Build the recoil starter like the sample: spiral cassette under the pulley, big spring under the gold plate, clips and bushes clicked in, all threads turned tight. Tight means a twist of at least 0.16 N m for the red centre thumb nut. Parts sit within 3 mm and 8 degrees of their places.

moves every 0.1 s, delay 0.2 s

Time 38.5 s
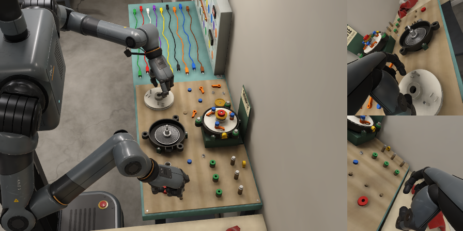C547 R502756410501600500599499511016t517524608i526569609m506544575r487540566e400748388 L492773533500600500441500581025t517482607i527424609m506456575r487459567e397726585

L500516500
L500515500
L500513500
L500511500
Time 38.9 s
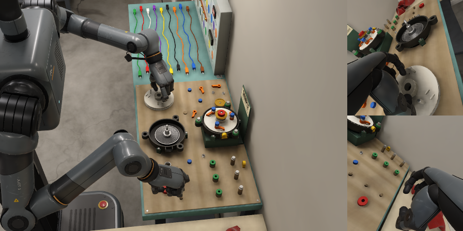C547 R502756410501600500599499511016t517524608i526569609m506544575r487540566e400748388 L492779533500600500441500581025t517482607i527424609m506456575r487459567e396728583

hold
Li500498502
L499506500
Li500498503
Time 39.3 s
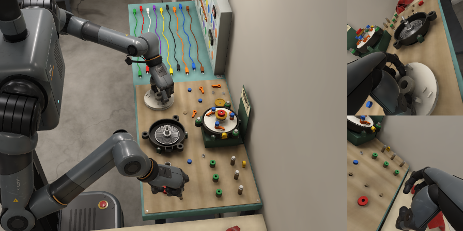C547 R502756410501600500599499511016t517524608i526569609m506544575r487540566e400748388 L493782533501600500441501581025t517482607i527426607m506456575r487459567e396729582

L498505500i500497503
L497500501t500501501i500497504
L497495502i500497503
L498495501i500498502
Li500500499
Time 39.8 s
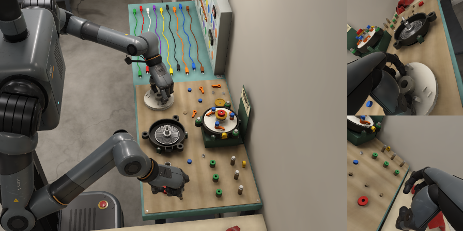C547 R502756410501600500599499511016t517524608i526569609m506544575r487540566e400748388 L492781533501600499441501581026t517483608i527424610m506456575r487459567e396729583

Li500501499
Li500501498
Lt500497500
Lt500494499i499505499
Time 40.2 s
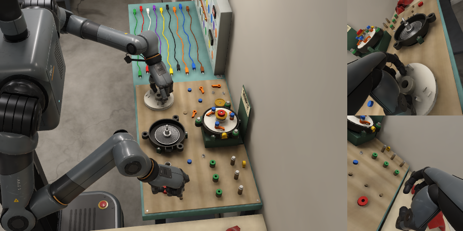C547 R502756410501600500599499511016t517524608i526569609m506544575r487540566e400748388 L492780533500600500441500581027t517483608i527424610m506456575r487459567e396728583

hold
Li500505500
Li500505500
Li500500501
Lt501497499i500506498m500500499r500500499
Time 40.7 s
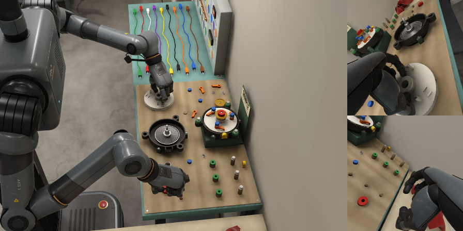C547 R502756410501600500599499511016t517524608i526569609m506544575r487540566e400748388 L492780533500600500441500581019t517478607i526429609m506456575r487459567e396728583

Lt501489497i499512494m500500497r500500497
Lt502483495i499517491
Li499515493m500500497r500500497
Lt503481494i499518492m500500497r500500497
Lm500500497r500500497
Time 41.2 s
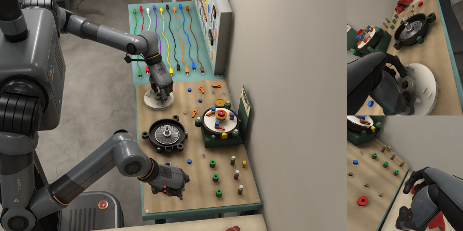C547 R502756410501600500599499511016t517524608i526569609m506544575r487540566e400748388 L492780533500600500441500581017t516477607i526431608m506456572r487459564e396728583

Lm500500497r500500497
L500500500m500500497r500500497
L500494500
L500486499m500500497r500499497
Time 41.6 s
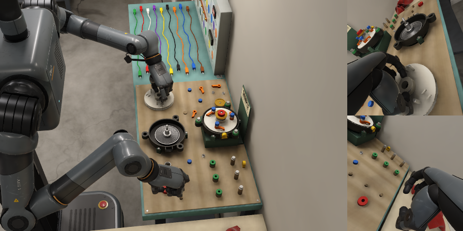C547 R502756410501600500599499511016t517524608i526569609m506544575r487540566e400748388 L492780533500600500441500581016t515476608i526431609m506456568r487459560e396728583

L502476490500501499500
L503469478500503500500e514502499
L506469465500506500500t506481492m500499498r500499499
L508474456500507500500
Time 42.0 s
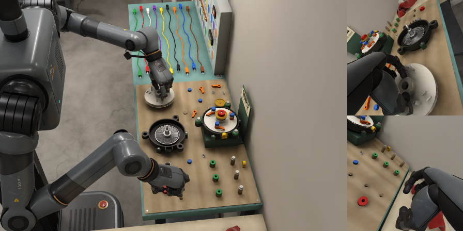C547 R502756411501600500599499511016t517524608i526569609m506544575r487540566e400748388 L492773530501600501442500582016t515477608i526432609m506456565r487458557e397727584

L509479451500508500500
L508482449500508500500
L508485449500508500500
L508488449499508500500
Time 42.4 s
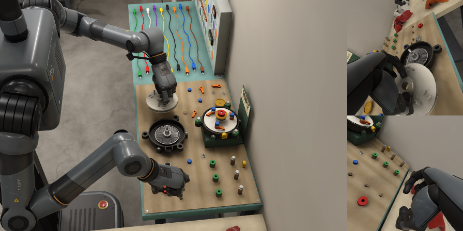C547 R502756410501600500599499511016t517524608i526569609m506544575r487540566e400748388 L495762512500600501451499587017t515477608i526432609m506455563r486457557e410730581

L508491451499508499500
L507496457500507500500
L505501470500505500500
L502505483
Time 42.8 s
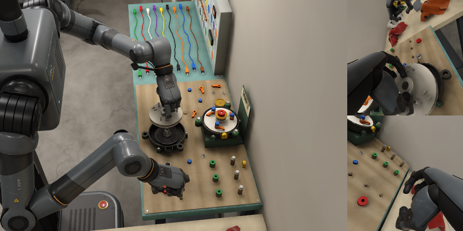C547 R502756410501600500599499511016t517524608i526569609m506544575r487540566e400748388 L499758490500600501462499592017t515477608i526432609m506455563r486457557e427733572

L500505494499501499500
L500501499
hold
hold
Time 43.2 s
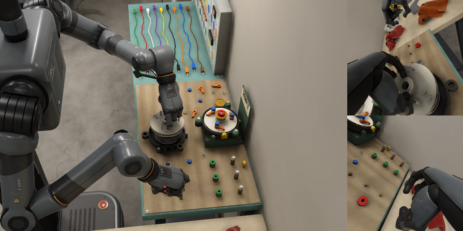C547 R502756410501600500599499511016t517524608i526569609m506544575r487540566e400748388 L500760484501600501465500594017t515477608i526432609m506455563r486457557e432734567

L500503501501498501500
L499505502503497501500
L499507501502498501500
L499507500
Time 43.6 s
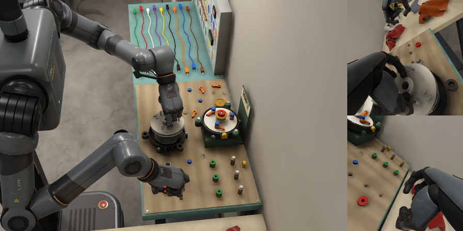C547 R502756410501600500599499511016t517524608i526569609m506544575r487540566e400748388 L500760484500600501464499593017t515477608i526432609m506455563r486457557e432734567

L500508500
L500508500
L500508500
L499508500
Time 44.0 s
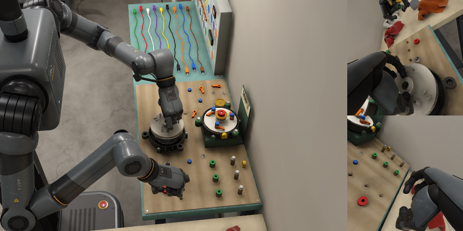C547 R502756410501600500599499511016t517524608i526569609m506544575r487540566e400748388 L500764484499600503462497593017t515477608i526432609m506455563r486457557e432735567

L499508500t506480491
L500508500
L500508500
L500507500
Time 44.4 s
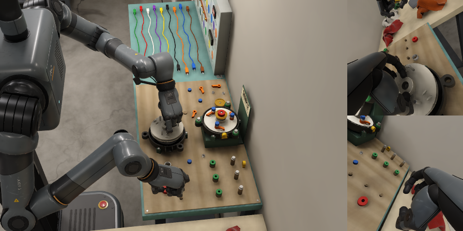C547 R502756410501600500599499511016t517524608i526569609m506544575r487540566e400748388 L500768484499600503462497593017t516477608i526432609m506455563r486457557e430735567

hold
hold
hold
L500504500
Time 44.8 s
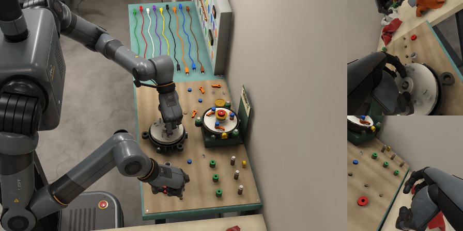C547 R502756410501600500599499511016t517524608i526569609m506544575r487540566e400748388 L500770484499600503462497593017t516477608i526432609m506455563r486457557e430736566

L500508500
L499510500
L499509500e496504496
hold
L500502500
